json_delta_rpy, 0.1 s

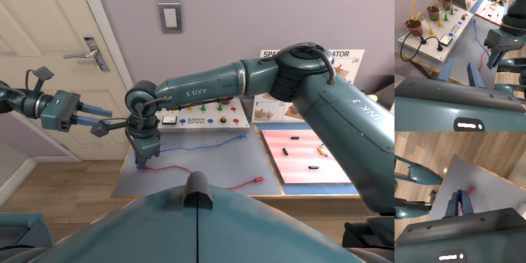R 297 171 82, -21 29 -93, 78 62 1, 10. L 404 279 160, 25 -80 -55, -96 -29 -1, 36. Base. Head 0 49. Camera 107 0 438, 66 0 -75, 0 -100 0

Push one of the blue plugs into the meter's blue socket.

{"right": {"position": {"x": 4.0, "y": 6.0, "z": 3.1}, "rotation": {"roll": -1.7, "pitch": -2.7, "yaw": 2.3}, "grip": 0.00}}
